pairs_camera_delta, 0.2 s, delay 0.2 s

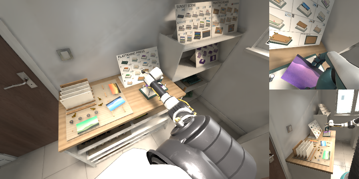R 177 -48 914, 0 69 73, 41 -66 63, 61, tips 15 7 124, 24 82 125, 6 85 125, -10 42 58, -22 41 53. Base. Head -40 46. Camera 707, 0 -69 -72

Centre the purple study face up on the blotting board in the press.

position x=-1 y=+8 z=+8 rotation rx=-0.3 ry=+19.9 rz=+20.4 grip=-15 thumb thumb_x=+1 thumb_y=+6 thumb_z=+0 index index_x=+0 index_y=-2 index_z=+0 middle middle_x=+0 middle_y=-3 middle_z=+0 ring ring_x=+0 ring_y=+0 ring_z=+0 little little_x=+0 little_y=+0 little_z=+0 | base forward=+0 left=+0 turn_left=+0.0
